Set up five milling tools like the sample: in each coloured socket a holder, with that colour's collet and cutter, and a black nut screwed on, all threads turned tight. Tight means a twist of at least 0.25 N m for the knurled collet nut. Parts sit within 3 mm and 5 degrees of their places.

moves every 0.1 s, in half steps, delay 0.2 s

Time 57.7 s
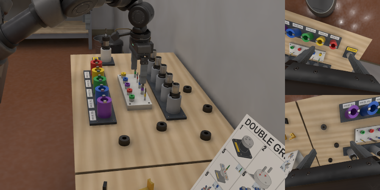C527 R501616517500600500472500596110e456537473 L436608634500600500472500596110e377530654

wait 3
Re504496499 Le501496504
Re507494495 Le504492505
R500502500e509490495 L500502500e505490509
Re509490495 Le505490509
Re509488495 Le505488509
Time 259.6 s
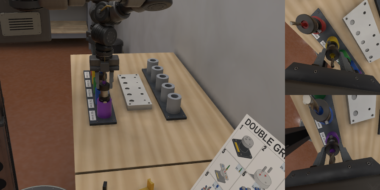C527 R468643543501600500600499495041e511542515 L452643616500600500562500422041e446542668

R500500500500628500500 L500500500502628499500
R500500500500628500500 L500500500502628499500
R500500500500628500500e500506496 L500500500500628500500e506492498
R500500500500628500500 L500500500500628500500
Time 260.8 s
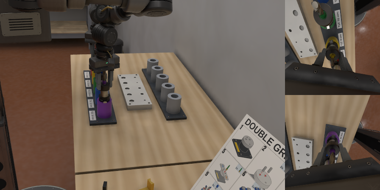C527 R468643544499600500409500459040e512546512 L452643616500600500409500542040e447539667

R500502500500582500490 L500500500500584500490
R500500500500536500490 L499500498500536500490
R499500503500510500490 L500500500500508500490
hold
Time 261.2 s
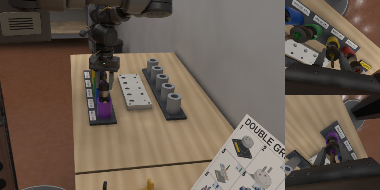C527 R468643543500600500401500516041e512547511 L452643616500600500447500585040e447538667

hold
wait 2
L500500500500510500500e505494496
L500500500500518500500
L500500500500518500500
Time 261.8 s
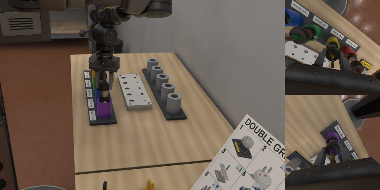C527 R468643543500600500401500516040e512547511 L452643616500600500448500585040e448538666

hold
L500500500500508500500
hold
hold
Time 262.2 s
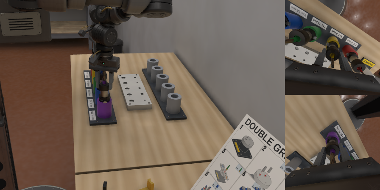C527 R468643543500600500401500516040e512547511 L452643616500600500453500588040e448538666

R500500500500504500513 L500500500500506500513
hold
hold
hold
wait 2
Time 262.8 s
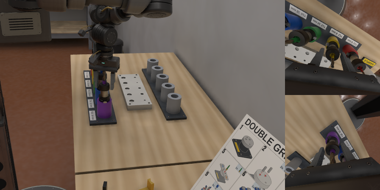C527 R468643543500600500402500517053e512547511 L452643616500600500455500589053e448538666

hold
hold
R500478500500496500505 L500470500500472500505
R500450500500490500511 L501436504500444500511
R504418499500484500500 L512402519500430500500
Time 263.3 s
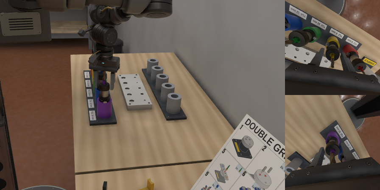C527 R468642543500600500401500517053e512546511 L452641616500600500450500586053e448536666

R509400496500478500508e503400486 L520388537500430500510e453396528
R522392492500474500500 L530386557500430500500e436396535
R538394488500472500500 L535394566500430500500
R559408480498474501500 L534418562500428500500
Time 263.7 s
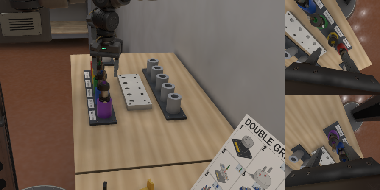C527 R470623543500600500400500503070e512528508 L456620623500600500415500552070e439517672

R570430476498476501500 L528446547500434500500
R568458476500480500500 L518472525501456502500
R554482480500486500500
R530496489
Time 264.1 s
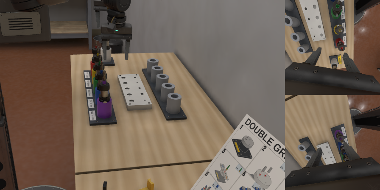C527 R482608538500600500401500486070e513515492 L461607633500600500401500511070e429509677

hold
hold
R498500501
hold
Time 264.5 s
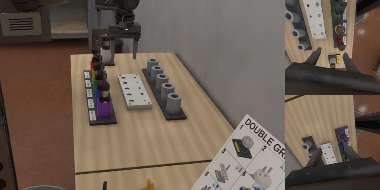C527 R486607537500600500402500483070e513514488 L462607633500600500401500511070e430509676

hold
hold
L500500500
hold
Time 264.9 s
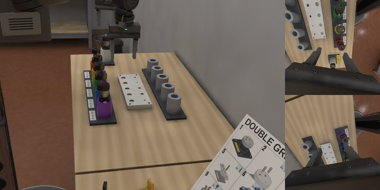C527 R486608537500600500401500483070e513514488 L462607633500600500401500511070e430509676

hold
hold
hold
hold
